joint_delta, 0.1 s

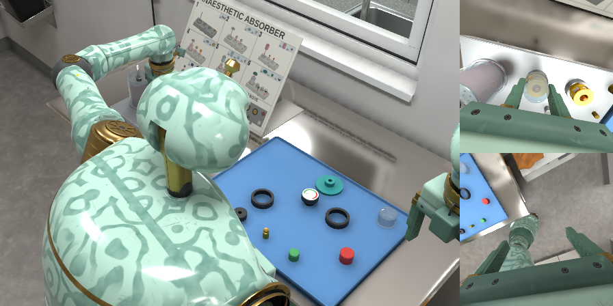R joints 141 61 -96 118 -109 141 -170, 331 -280 361, 0 0 -100, -5 -100 0, 110. L joints 70 86 -71 74 121 -99 27, 381 637 76, 0 0 -100, 15 -99 0, 43. Torso joints 356. Base. Camera -208 -497 993, 44 61 -66, 81 -58 0

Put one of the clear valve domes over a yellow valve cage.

R500499500499500500500500 L499499499499499502499515 B500500500
